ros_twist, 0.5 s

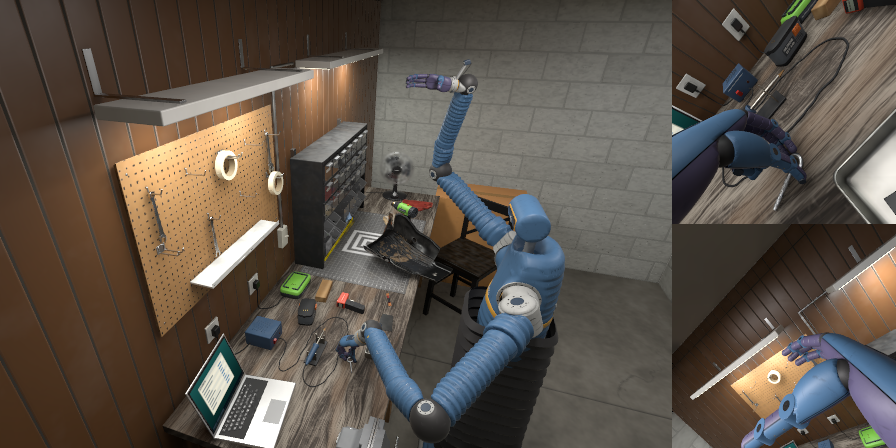R 491 -195 1114, 35 94 -5, 93 -34 11, 116, tips 15 -27 139, 23 111 142, 6 111 142, -11 112 137. L 630 273 15, -2 0 -100, -99 13 2, 25, tips 15 -20 144, 24 -60 142, 6 -60 142, -9 -33 61. Camera 300 1476 1331, 28 -84 -46, -95 -32 1

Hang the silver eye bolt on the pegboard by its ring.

right_twist: {linear: {x: 0.000, y: 0.000, z: 0.000}, angular: {x: 0.00, y: 0.00, z: 0.00}}
right_gripper: {position: 0.116}
right_thumb: {thumb_x: 0.000, thumb_y: 0.000, thumb_z: 0.000}
right_index: {index_x: 0.000, index_y: 0.000, index_z: 0.000}
right_middle: {middle_x: 0.000, middle_y: 0.000, middle_z: 0.000}
right_ring: {ring_x: 0.000, ring_y: 0.000, ring_z: 0.000}
left_twist: {linear: {x: -0.061, y: 0.044, z: 0.002}, angular: {x: -0.01, y: 0.01, z: 0.42}}
left_gripper: {position: 0.010}
left_thumb: {thumb_x: 0.000, thumb_y: 0.000, thumb_z: 0.000}
left_index: {index_x: 0.000, index_y: 0.000, index_z: 0.000}
left_middle: {middle_x: 0.000, middle_y: 0.000, middle_z: 0.000}
left_ring: {ring_x: -0.002, ring_y: -0.004, ring_z: -0.002}
